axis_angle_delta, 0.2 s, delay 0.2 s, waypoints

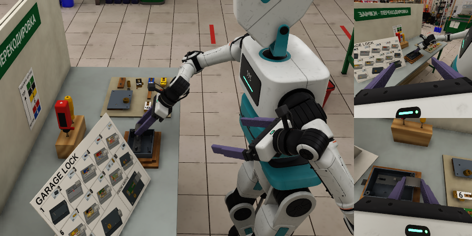R 516 -179 48, 61 -12 -78, -19 -98 0, 50. L 274 247 319, 53 -74 -41, -78 -62 13, 128. Base. Camera 573 1113 1043, -13 -80 -59, -99 16 0

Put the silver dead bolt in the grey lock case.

right position: 0.0 0.0 -0.9; rotation: 0.04 -0.69 0.72 1.2; gripper: 4.0
left position: 0.0 0.0 0.0
base: 0.0 0.0 0.0
